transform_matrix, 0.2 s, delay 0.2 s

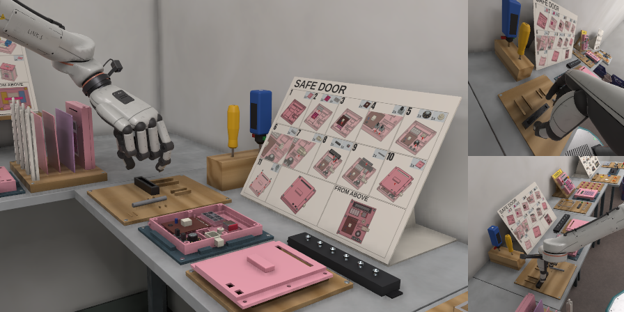R 591 -335 62, 15 -9 -98, -50 -87 1, 43, tips 22 21 175, 22 107 170, 9 62 106, -14 57 94, -30 56 84. Base. Camera -509 -517 362, 97 -2 -25, -2 -100 1
matrix: 0.854 -0.499 0.149 0.591 -0.490 -0.867 -0.092 -0.335 0.175 0.006 -0.985 0.062; gripper: 0.043; thumb: 0.022 0.021 0.175; index: 0.022 0.107 0.170; middle: 0.009 0.062 0.106; ring: -0.014 0.057 0.094; little: -0.030 0.056 0.084
base: 0.000 0.000 0.000

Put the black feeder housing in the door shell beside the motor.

matrix: 0.996 -0.006 0.095 0.588 -0.006 -1.000 0.002 -0.335 0.095 -0.002 -0.996 0.061; gripper: 0.023; thumb: 0.023 0.033 0.155; index: 0.024 0.090 0.156
